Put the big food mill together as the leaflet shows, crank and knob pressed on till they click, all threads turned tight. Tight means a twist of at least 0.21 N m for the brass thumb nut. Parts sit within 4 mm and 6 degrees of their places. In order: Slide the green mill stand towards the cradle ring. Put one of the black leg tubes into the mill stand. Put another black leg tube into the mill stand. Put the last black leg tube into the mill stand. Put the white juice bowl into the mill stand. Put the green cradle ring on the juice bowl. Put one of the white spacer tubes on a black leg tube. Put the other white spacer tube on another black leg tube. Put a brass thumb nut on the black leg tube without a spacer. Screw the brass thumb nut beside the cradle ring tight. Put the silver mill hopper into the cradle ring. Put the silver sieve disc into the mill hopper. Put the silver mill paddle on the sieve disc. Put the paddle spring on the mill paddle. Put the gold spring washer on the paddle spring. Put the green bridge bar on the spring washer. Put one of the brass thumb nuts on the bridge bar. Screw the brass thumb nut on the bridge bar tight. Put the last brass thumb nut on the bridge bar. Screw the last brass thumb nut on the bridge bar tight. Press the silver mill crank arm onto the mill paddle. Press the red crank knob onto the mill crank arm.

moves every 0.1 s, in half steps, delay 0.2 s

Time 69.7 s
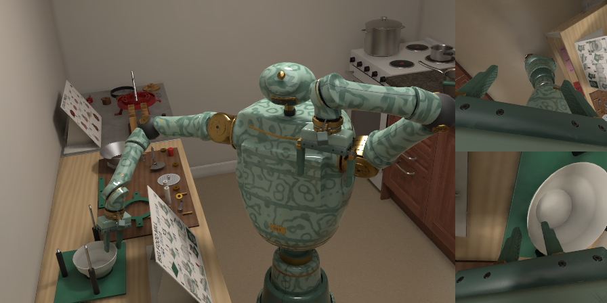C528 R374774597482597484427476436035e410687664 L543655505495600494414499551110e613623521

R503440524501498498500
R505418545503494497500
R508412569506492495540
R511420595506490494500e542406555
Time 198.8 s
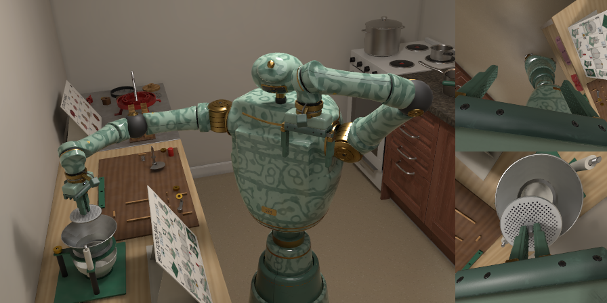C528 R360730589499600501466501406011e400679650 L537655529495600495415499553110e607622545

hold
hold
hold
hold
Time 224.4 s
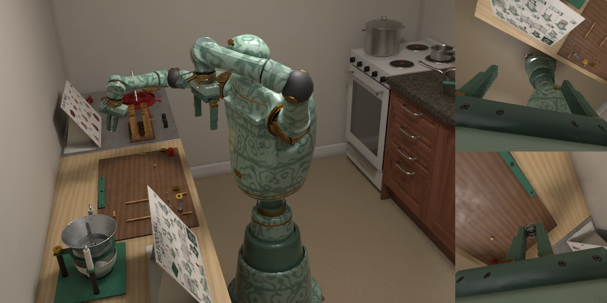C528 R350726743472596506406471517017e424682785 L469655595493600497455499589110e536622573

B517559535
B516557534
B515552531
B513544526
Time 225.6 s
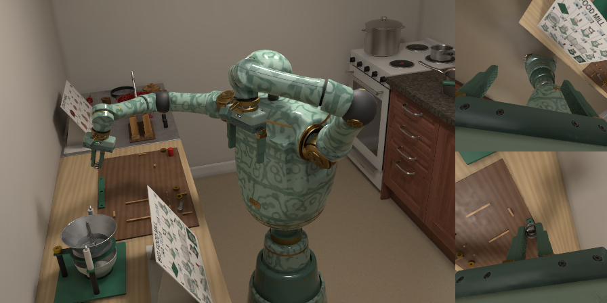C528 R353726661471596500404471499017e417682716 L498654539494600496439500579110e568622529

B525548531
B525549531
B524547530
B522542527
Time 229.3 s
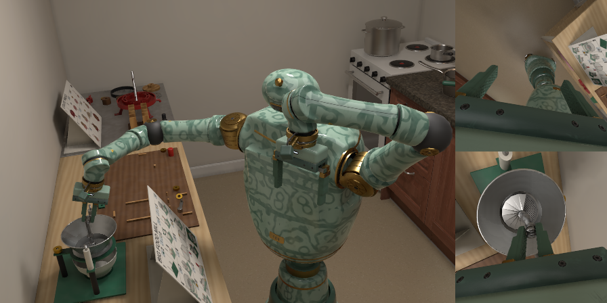C528 R362734586471596495405470487017e416685650 L526655490494600495426499567110e598622493

R500508500500500492500
R498510501503500482500
R498510501506500473500
R498508499505500470500
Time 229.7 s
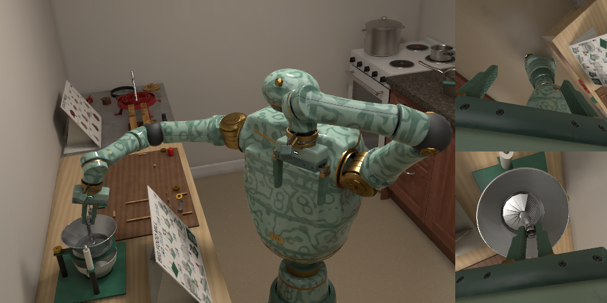C528 R362737586475597496404475487017e416686649 L526655490494600495426499567110e598622493

R498506499504500474500
R498502499503500484500
hold
hold
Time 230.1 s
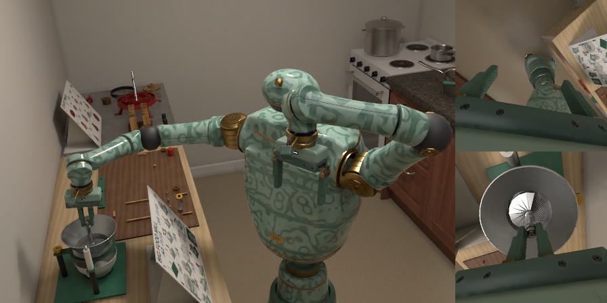C528 R362738586493600499401493486017e414686641 L526655490494600495426499567110e598622493

hold
R502506501501500498500
R500516500
R500530500501500496500
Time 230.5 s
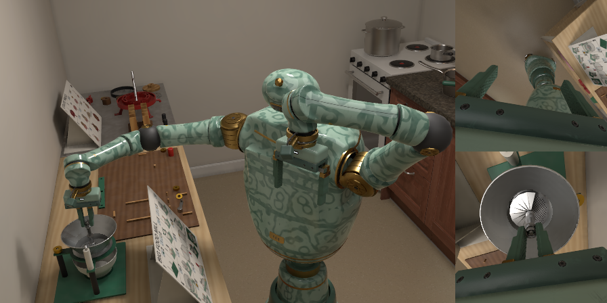C528 R361739586496600499401496486017e414685639 L526655490494600495426499567110e598622493

R499536502501500496500
R502532501
R500520500501500498521
hold
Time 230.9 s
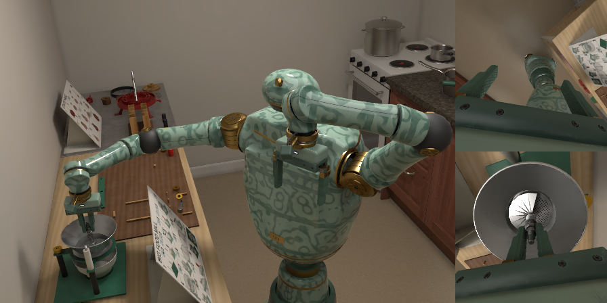C528 R361745586499600500401499486017e414688637 L526655490494600495426499567110e598622493

hold
hold
R502494501
R502470501
R501444502
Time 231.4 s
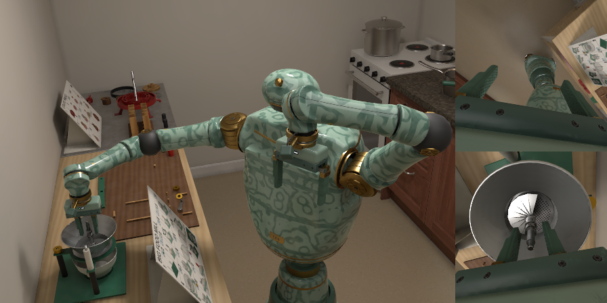C528 R361747586499600501401499486038e414689636 L526655490494600495426499567110e598622493

R504426507
R510424516
R518434531504502501500
R527450548506502502500
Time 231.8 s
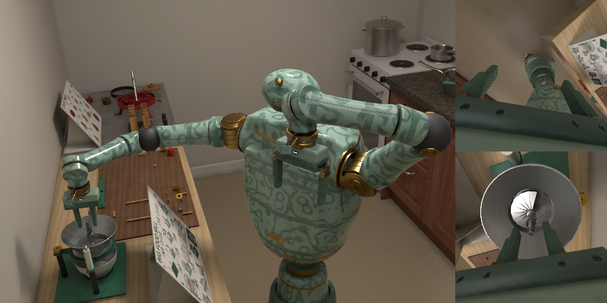C528 R362737587499600500401499486038e413684638 L526655490494600496426499567110e598622493

R536468567506504502500
R546484583508504502500
R555498600510504503500
R564508613511506503506
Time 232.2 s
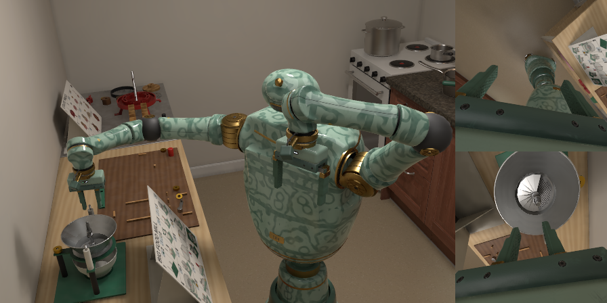C528 R367726596498600503401498488038e415679648 L526655490494600496426499567110e598622493

R569518623513506504500
R572526628514506502500
R572534628514506502500
R571540626514506502500
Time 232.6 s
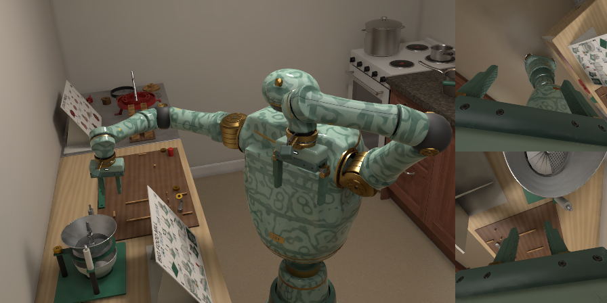C528 R380727618494599511401495491044e426678671 L526655490494600496426499567110e598622493

R572542626514506502500e591482578
R572544628514508502500e599484572
R572546626514508502500e602484562
R571546626514506502500e605482553
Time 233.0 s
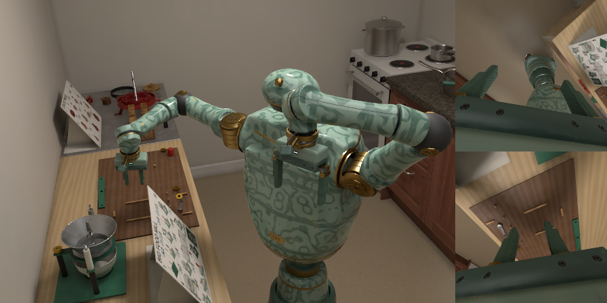C528 R395735645493598521400494495044e444674690 L526655490494600496426499567110e598622493

R569550623514506502500e600486541
R567560618512506502500e593492530
R560574604511504503500e575502521
R551588588510504503500e536496507
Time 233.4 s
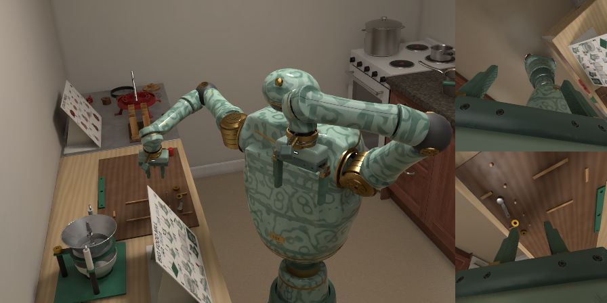C528 R410745672492595530400492499044e466671701 L526655490494600496426499567110e598622493

R541596571508504500500e500488500
R531594555506504500500e482504497
R520582537504502501500e469514493
R514568523e467514492
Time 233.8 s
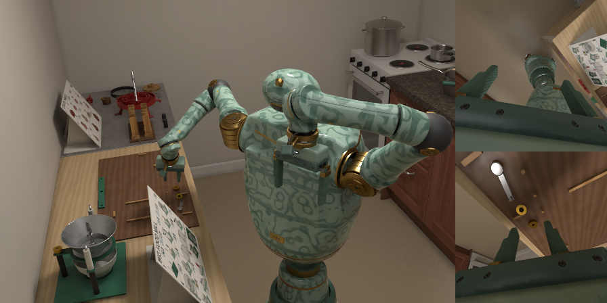C528 R421763691492592537400490501044e475670703 L526655491494600495426499567110e598622493

R507538511502500501500e480510496
hold
hold
hold
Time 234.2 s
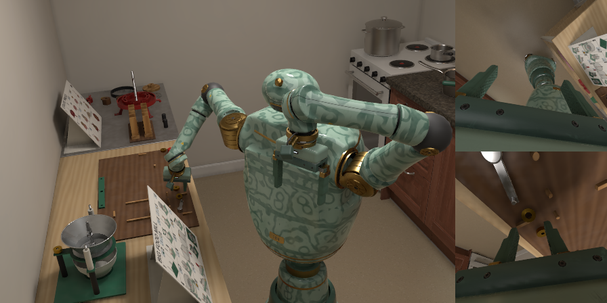C528 R425778697492592539401490502044e469673702 L526655490494600495426499567110e598622493

hold
hold
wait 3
R498514499e481498494
R498528499502500501500e458502485
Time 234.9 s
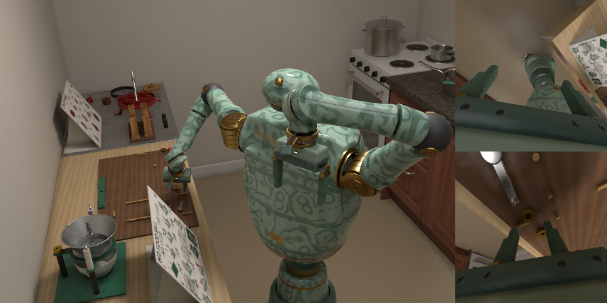C528 R425777697491591540401490502044e469673702 L526655490494600495426499567110e598622493

R498534499502500499500e453504484
R498532501502500499500e455508482
R499524502e465504485
R502516501e476504489
